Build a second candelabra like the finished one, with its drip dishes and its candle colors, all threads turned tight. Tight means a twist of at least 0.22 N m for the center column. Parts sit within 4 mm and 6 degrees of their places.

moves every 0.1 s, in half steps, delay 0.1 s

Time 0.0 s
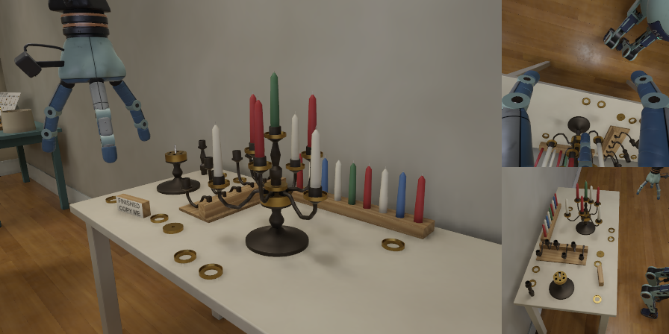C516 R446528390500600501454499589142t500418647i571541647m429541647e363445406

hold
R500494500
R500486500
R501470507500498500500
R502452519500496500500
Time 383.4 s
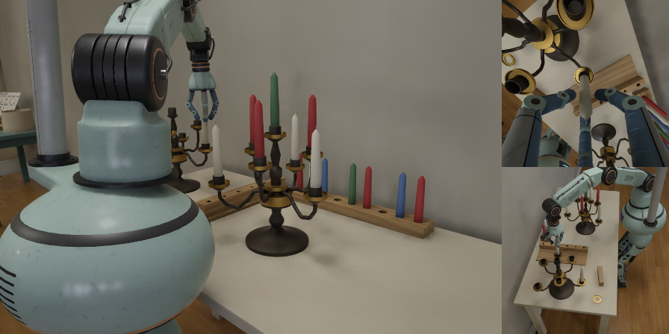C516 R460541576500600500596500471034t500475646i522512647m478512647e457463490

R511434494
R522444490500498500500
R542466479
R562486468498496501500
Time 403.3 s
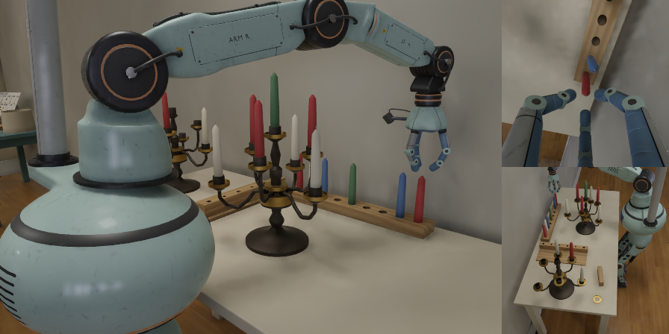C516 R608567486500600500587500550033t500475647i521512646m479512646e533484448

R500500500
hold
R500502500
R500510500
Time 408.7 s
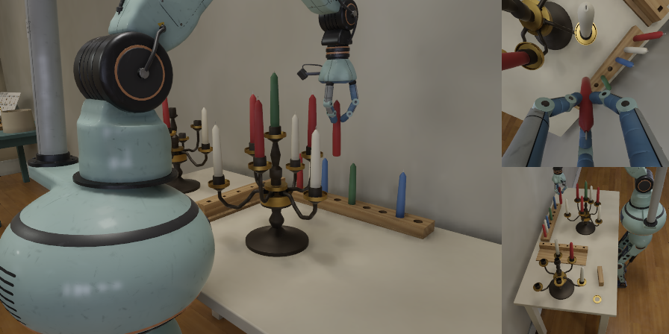C516 R554537506500600500563500577014t500486646i514508646m487508646e498437452

R407482589500482500500t500508496i489493494m509495496
R417492582501486502500t500507497i491494495m508496497
R428506570500488503500t500508496i489493494m509495496
R447520552501490502500t500507497i491493495m508495496
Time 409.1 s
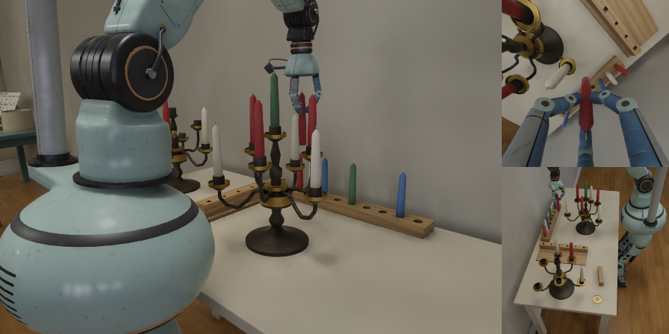C516 R532534527500600499552500585014t500486646i514508646m487508646e488438461

R465528536501492502500i491494495m507496496
R481530521
R493526508
R498516501
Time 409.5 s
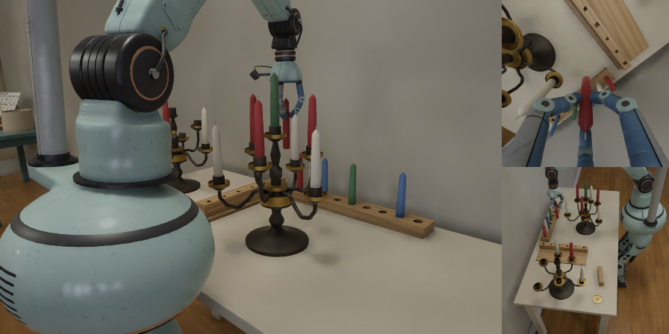C516 R525540534500600499548501588014t500486646i514508646m487508646e487441465

hold
hold
hold
B500501500
B500504500
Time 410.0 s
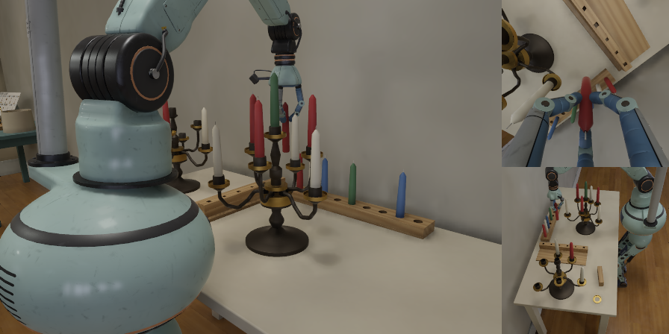C516 R525541534500600500548501588014t500486646i514508646m487508646e487441466

B500508500
R498500501 B500512500
B500516499
B500520499
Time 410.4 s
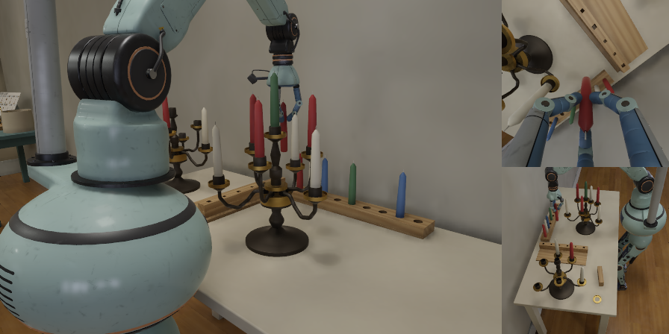C516 R523541536500600500548501588014t500486646i514508646m487508646e484441469

B500524499
B500527499
B500529499
B500532499
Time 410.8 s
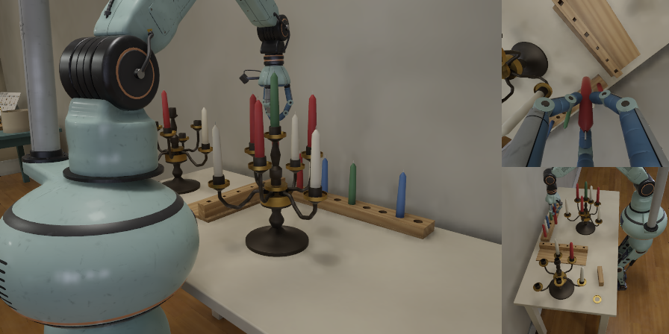C516 R516541544500600500549501587014t500486646i514508646m487508646e476441477

B500534499
B500535499
B500537499
B500538499
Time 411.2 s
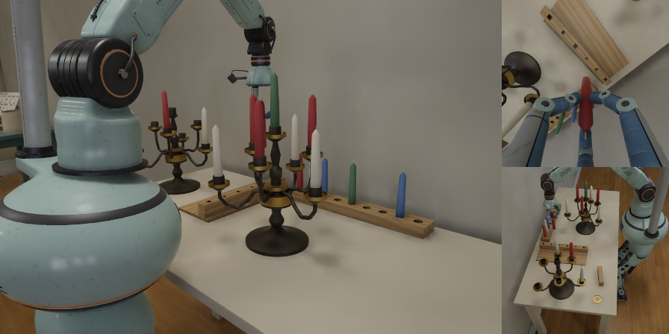C516 R506541554500600500549501587014t500486646i514508646m487508646e466441488

B500538499
B500537499
B500538499
B500536499
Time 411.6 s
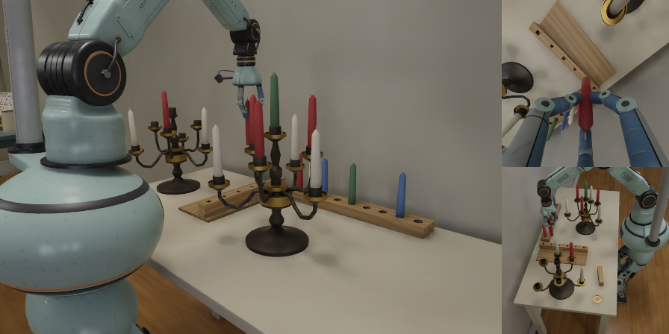C516 R494541566500600500549501587014t500486646i514508646m487508646e454441500

B500534499
B500533499
B500531499
B501528499
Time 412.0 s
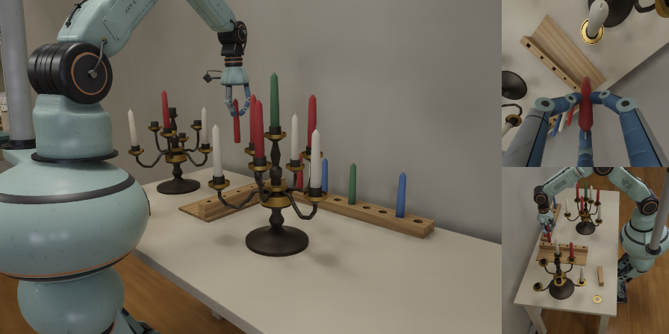C516 R485541577500600500549501587014t500486646i514508646m487508646e445441510

B501525499
R502500499 B500522500
B500518500
B500514500
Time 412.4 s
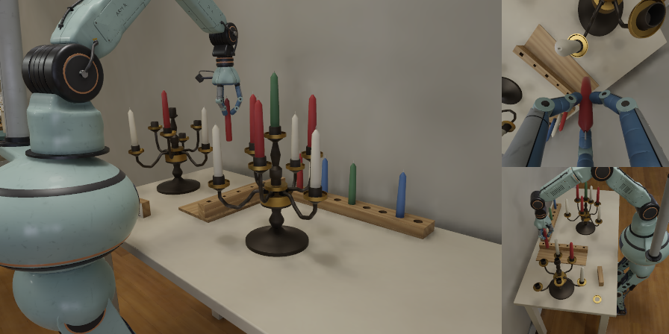C516 R478541585500600499549501587014t500486646i514508646m487508646e438441517

B500510499
B500506499
hold
hold
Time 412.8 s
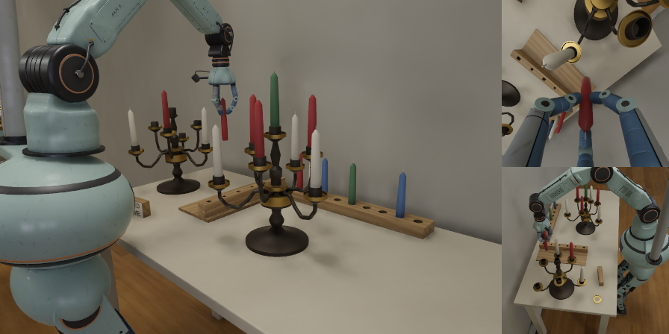C516 R475541587500600500550501587014t500486646i514508646m487508646e436441520

hold
R500494500
R495486504500498500500
R484472512500494500500
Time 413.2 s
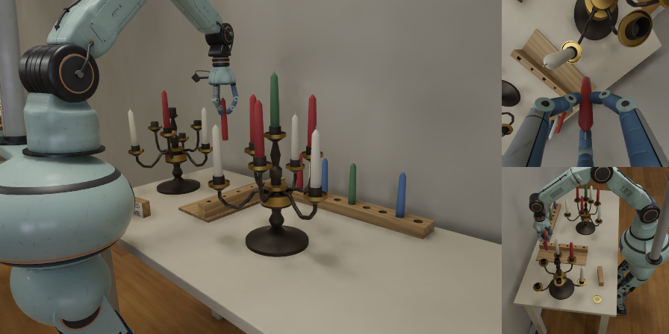C516 R475540587500600500550501587014t500486646i514508646m487508646e436441519

R472462522500488500500t500508496i492493495m507497497
R455450536500480500500
R439442551500474500500
R422440562500468500500
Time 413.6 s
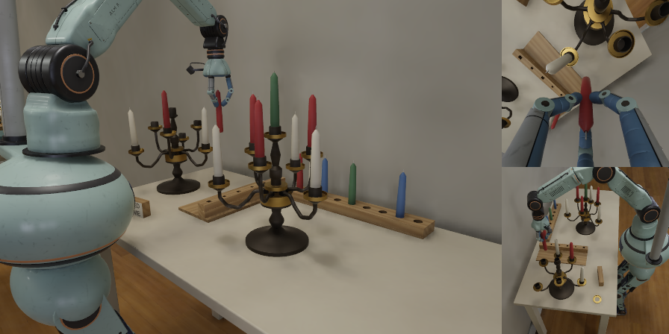C516 R467531593500600500539500592014t500486646i514508646m487508646e431439521

R413444564500464500500i490493495m507496497
R404452559500462500500i491494495m506496497
R396464550500462500500i490493494m508495496
R388478533500464500500i491494495m506496497
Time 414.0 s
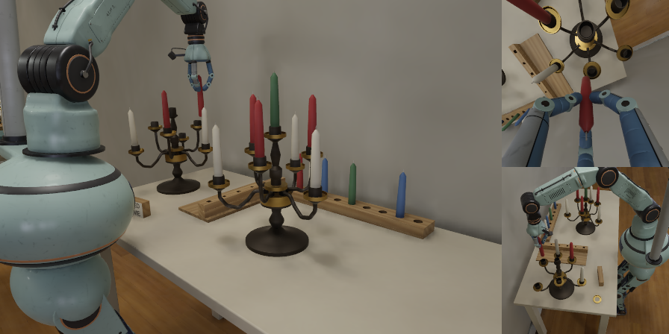C516 R448519606500600500513500599014t500486646i514508646m487508646e421440526

R383488517500464503500
R380494504500464503500
R384500496501466502500
R403508493500472500500
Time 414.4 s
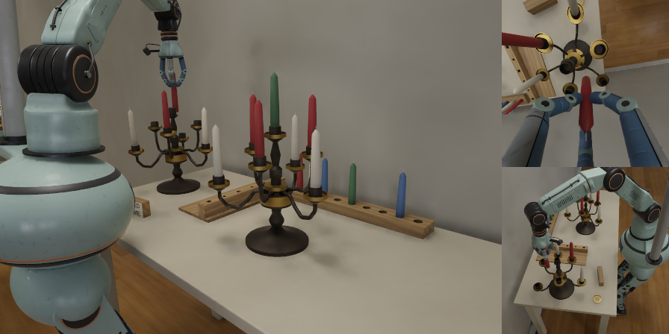C516 R422517609500600500486500599014t500486646i514508646m487508646e410437525

R425518493500478500500t501509496i489492494m509495496
R455522498501486502500t501508496i490493495m507496497
R478522497500492503500i491493495
R492518499
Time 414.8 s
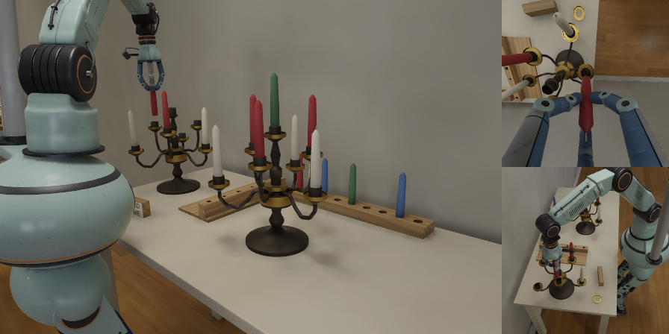C516 R408521608500600500472500596014t500486646i514508646m487508646e406436525

R498514501
hold
hold
hold
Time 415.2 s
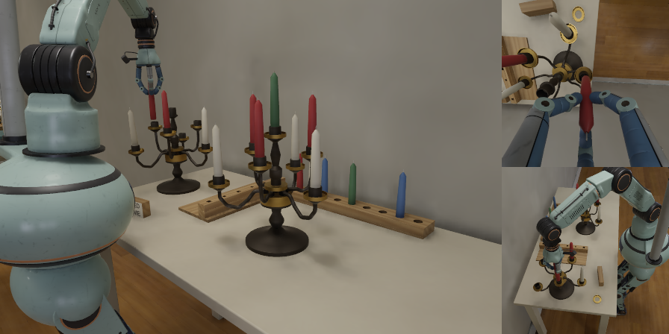C516 R408523608500600500471500596014t500486646i514508646m487508646e406436525

R502502499
R505506496
R506508495
R505506496
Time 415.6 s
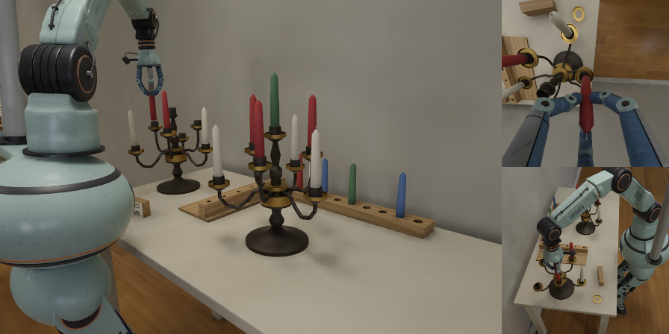C516 R408524608500600500471500596014t500486646i514508646m487508646e406436525

R503506498
R502508499
R500508500
R500508500
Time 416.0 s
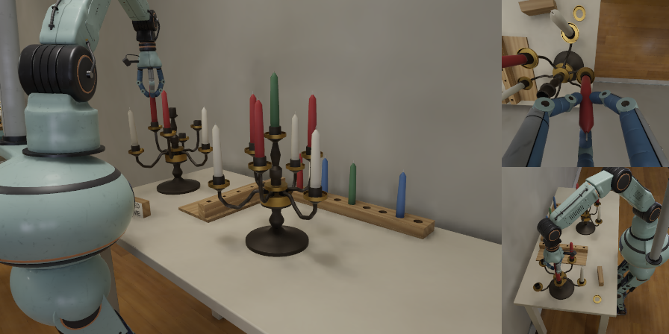C516 R409526608500600500471500596014t500486646i514508646m487508646e407436525

R498510501
R498510501
R496510501
R496510501
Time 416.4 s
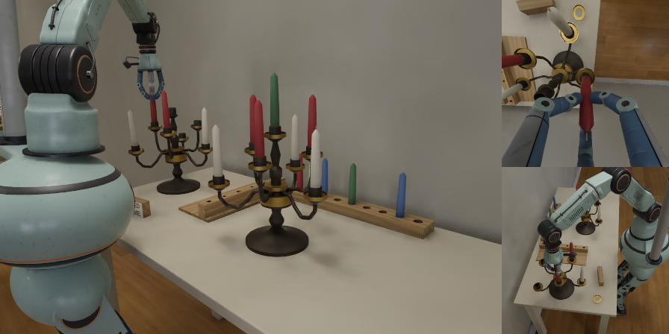C516 R408528608500600500471500596014t500486646i514508646m487508646e406437526

R496510501
R494508502
R494508502
R494508502
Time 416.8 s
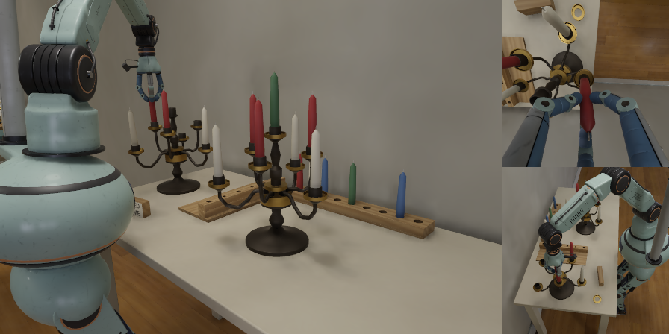C516 R407530608500600500471500596014t500486646i514508646m487508646e406438527

R494506502
R497504502
R498504501t501507497i490493495
R498506501
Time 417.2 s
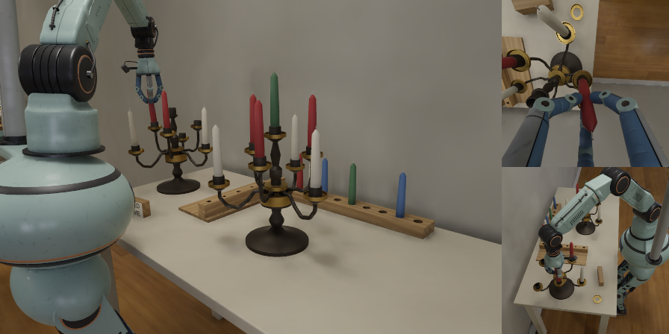C516 R407531609500600500471500596014t500486646i514508646m487508646e406438527

R498506501
R500500500
hold
R500498500
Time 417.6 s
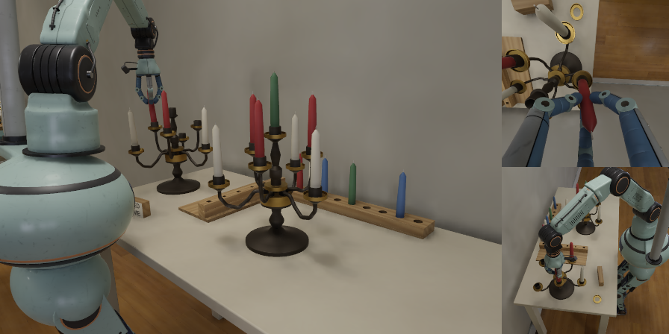C516 R407532609500600500471500596014t500486646i514508647m487508646e406439528

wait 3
Rt501506497i492494495m505497497
R498500501t500502499i497498498m502499499
Rt500499500i501500500m499500500
Rt500497500i503502500m498502500
Rt500495500i504502500m496503500
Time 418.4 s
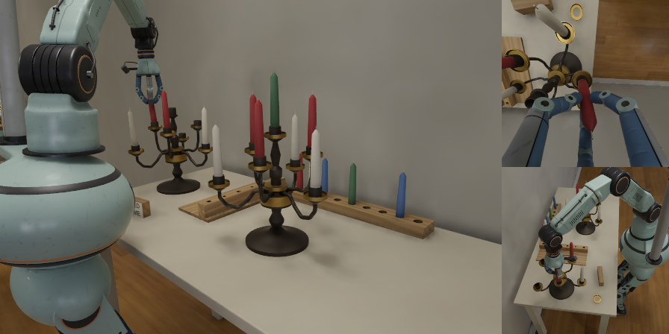C516 R406532609500600500471500596017t500485646i515509647m486508646e406439528

Rt500487500i510506500m489506500
Ri508505500m491505500
Rt500492500i506503500
Rt500498500m498501500
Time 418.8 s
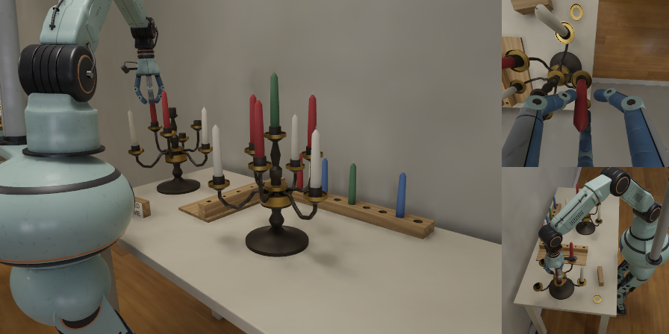C516 R406532609500600500471500596038t500473646i523513647m477513646e406439528

hold
R500498500t500504500i497498500m503498500
R500492500t500503499i496498498m503498499
R500484500t500503500i498499500m502499500
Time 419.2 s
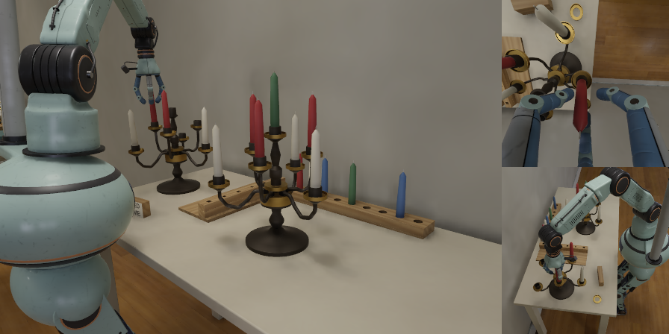C516 R406531609500600500471500596037t500474646i523513647m477513646e406438527

R500468500t500503499i495497499m504498499
R500452500t500500501i500500501m500500501
R500436500t500503500i496498499m504498499
R502430499t500499501i502501501m499501501
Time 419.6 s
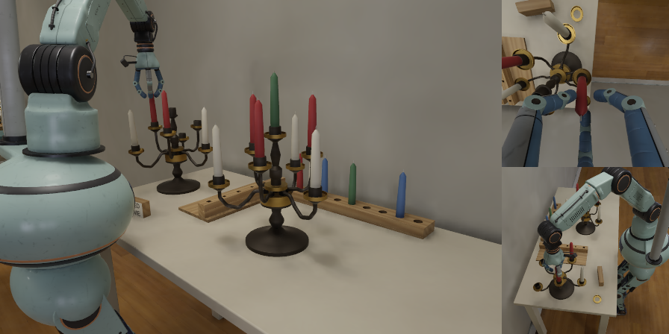C516 R406523609500600500471500596031t500476646i520511646m479512646e405436525

R512436496
R524448491m498501501
R545470482
R566490473
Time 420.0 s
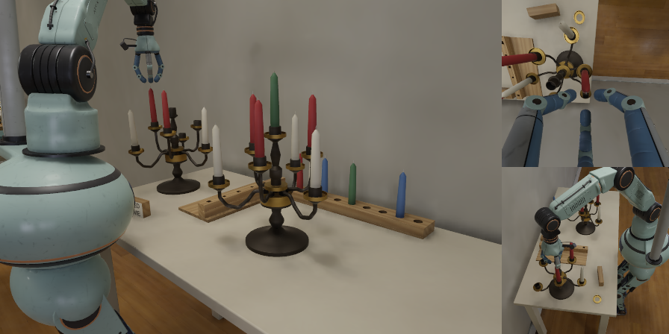C516 R410510607499600500471500596033t500476647i521512647m479512647e407433521

R587516464
R600532459
R606540454499502498500
R609540454
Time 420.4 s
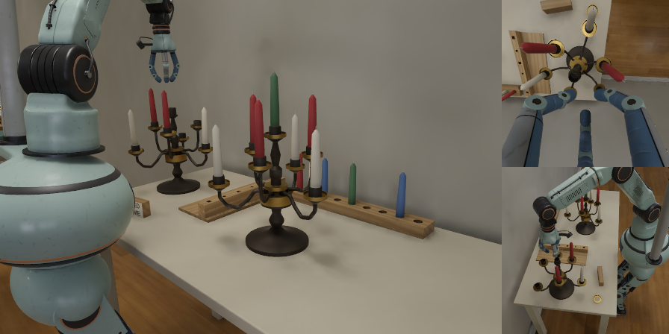C516 R427513600499600500471500596033t500475647i521512647m479512647e413430517

R611542453
R611542453
R607542455
R607542455
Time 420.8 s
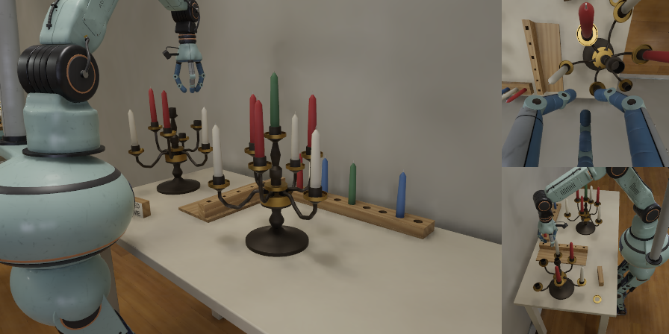C516 R453523589499600500472500596033t500475647i521512647m479512647e425431513

R609542454
R611542453
R609542454
R607540455
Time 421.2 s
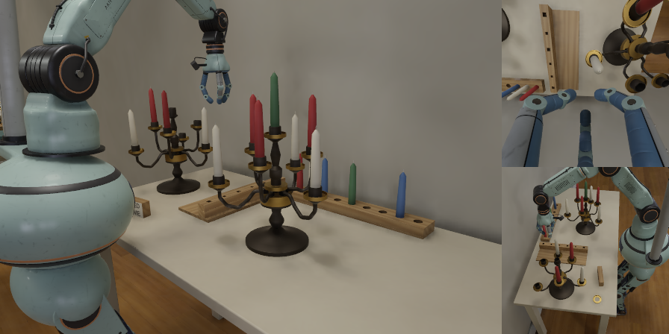C516 R477533579499600500472500596033t500475647i521512647m479512647e437435512

R609542454
R610542455
R610542455
R607542455
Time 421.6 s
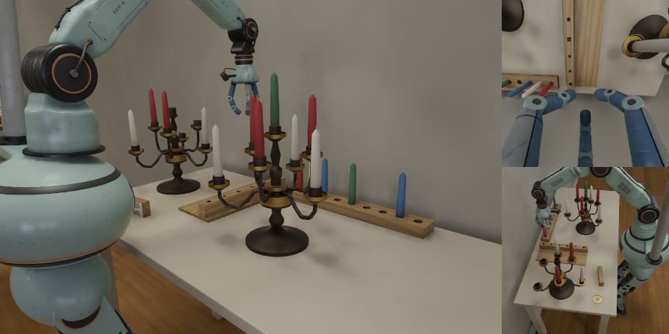C516 R501542569499600500472500596033t500475647i521512647m479512647e450443512

R609542454
R609542454
R609544454
R604544458500502497500
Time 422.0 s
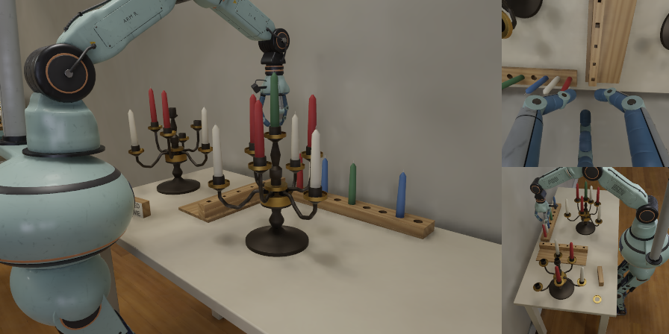C516 R525551559499600500472500596033t500475647i521512647m479512647e464457509

R591546463
R574550471
R551548480
R528542488
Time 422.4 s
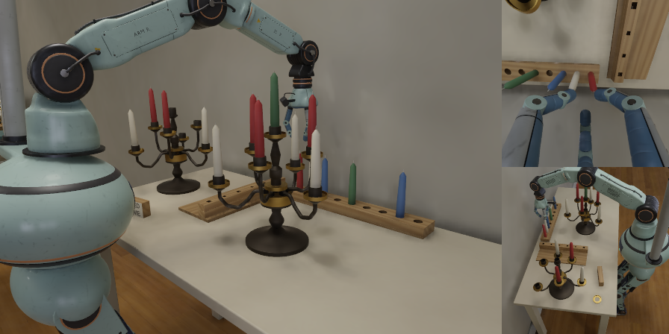C516 R544561551500600500472500596033t500475647i521512647m479512647e474472508

R513532494
R504522499
R501510502500500500500
hold
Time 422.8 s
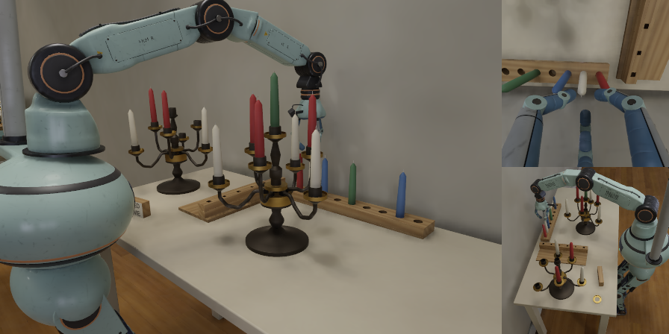C516 R546567550500600500472500596033t500475647i521512647m479512647e476476508

hold
hold
R502506499
R503518495
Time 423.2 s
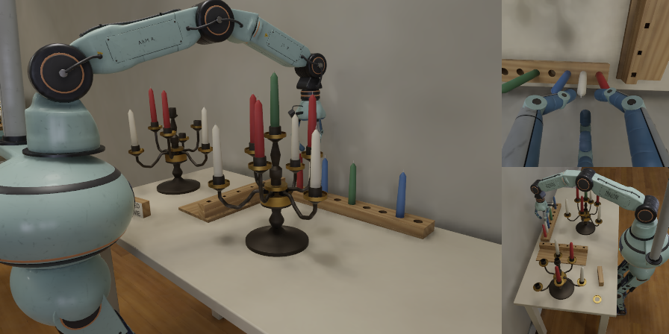C516 R546568550500600500472500596033t500475647i521512647m479512647e476477508

R505538493
R506554495
R503568498
R500568500
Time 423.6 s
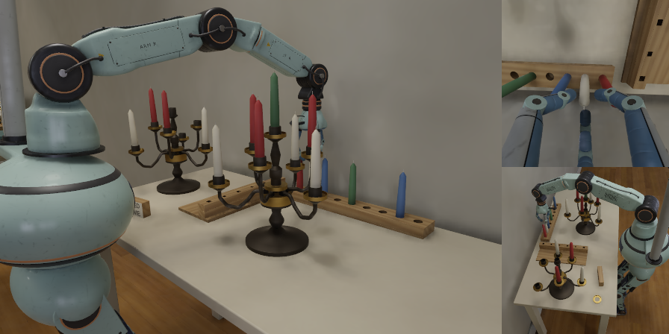C516 R547579549500600500472500596033t500475647i521512647m479512647e478484508

R500552500
R500532500
R500516500
hold
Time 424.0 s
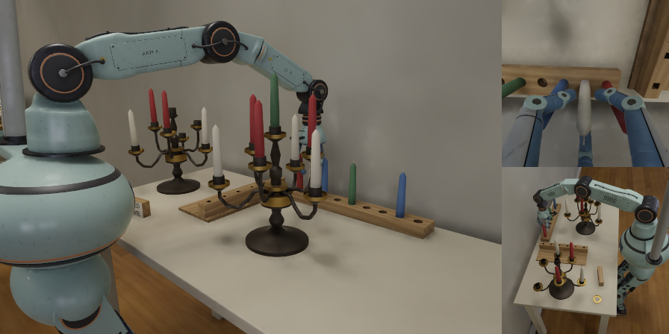C516 R547587549500600500472500596033t500475647i521512647m479512647e479490508

hold
Rt500506500i495497500m505497500
hold
Rt500506500i495497500
Rt500506500i495497500m505497500
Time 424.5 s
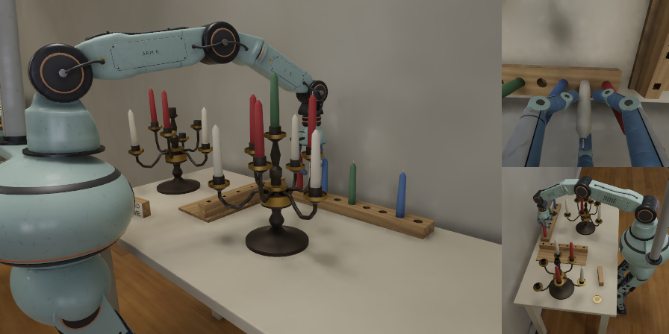C516 R547587549500600500472500596023t500481647i517510647m483510647e479489508

Rt500506500i495497500m505497500
Rt500506500i495497500m505497500
Rt500502499i498499499m502499499
Rt500505497i493496496m507496496
Rt500509495i488493493m512492493
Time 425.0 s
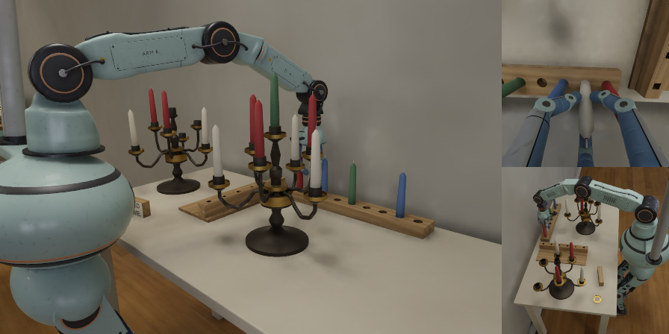C516 R547587549500600500472500596017t500484648i514508648m485509648e479489508

Rt500512494i485492491m515490491
Rt500508496i490494495m511493494
R500492500
R500482500
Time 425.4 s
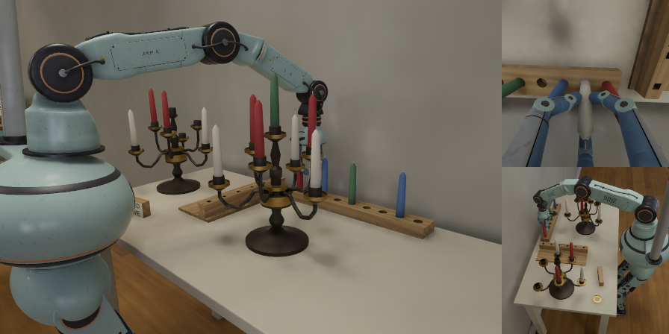C516 R547587549500600500472500596015t500485647i513508647m486508647e479489508

R500468500
R500456500
R500450500
R500450500
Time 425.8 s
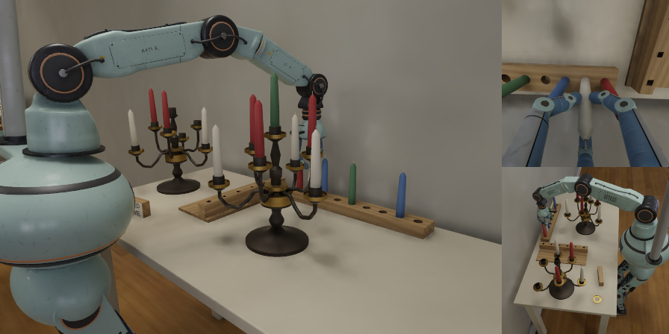C516 R547579549500600500472500596015t500485647i513507647m486508647e478483508

R500462500
R500476500
hold
R500496500
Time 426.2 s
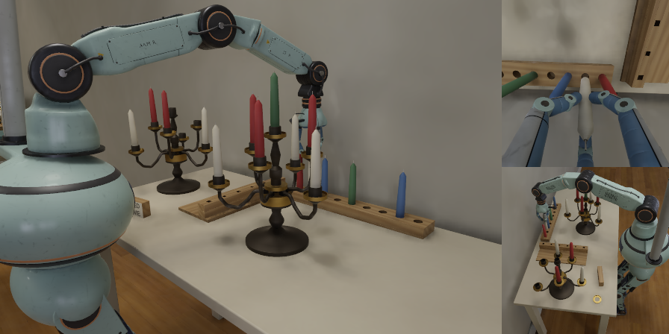C516 R547572549500600500472500596015t500485647i513507647m486508647e477479507

hold
hold
R500494500
R500484500
R500464500
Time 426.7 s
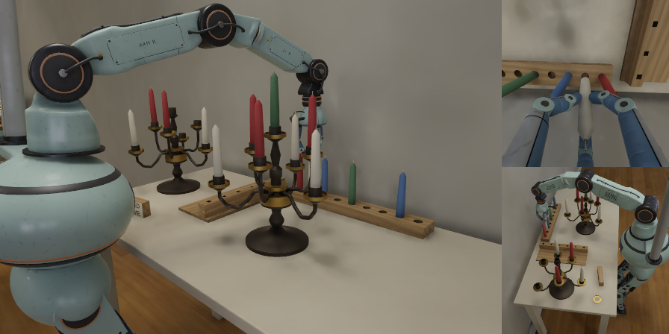C516 R547571549500600500472500596015t500485647i513507647m486508647e477479507

R500444500
R500420503
R497406505
R482410517500502500500
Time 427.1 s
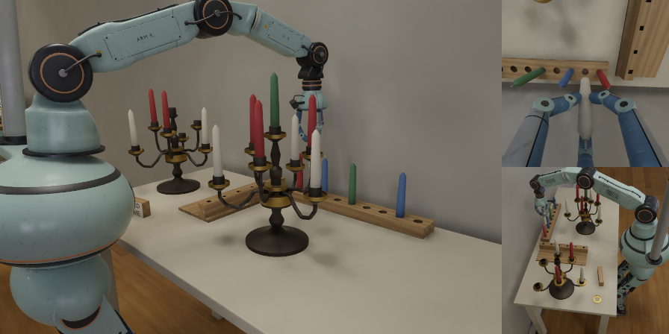C516 R547554549500600500472500596015t500485647i513507647m486508647e474471506

R467422532
R449444551
R433464566
R422482578
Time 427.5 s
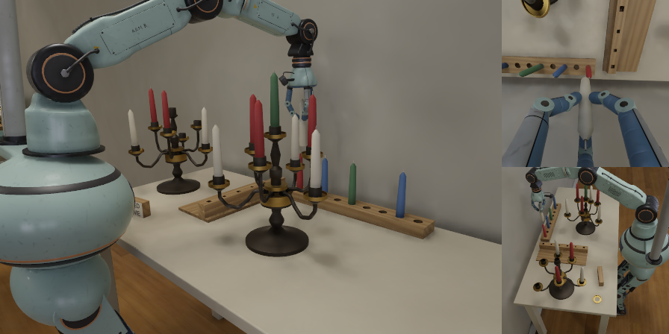C516 R536542560501600500473500596015t500485647i513507647m486508647e467461510

R414492584
R412494588
R410492590
R412492586
